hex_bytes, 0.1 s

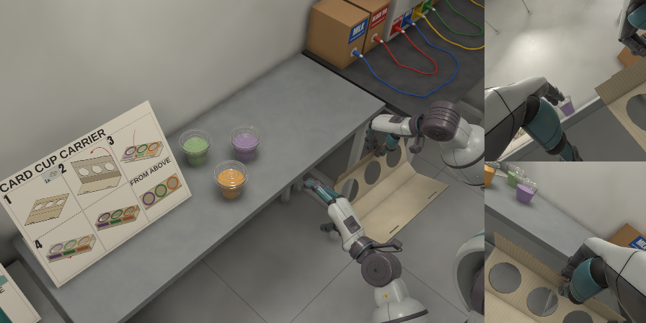R 407 1117 1005, -9 99 8, -69 -12 71, 0, tips 22 47 153, 30 65 154, 6 65 154. L 213 1129 803, -50 57 65, 33 82 -46, 119, tips 22 14 152, 30 -130 153, 6 -131 154. Base. Camera 1982, 0 76 65, 100 0 0

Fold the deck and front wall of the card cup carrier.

80E84669C79F8057E7FF1800800800800800800800800800800800800800800800000800800800800800800800800800800800800
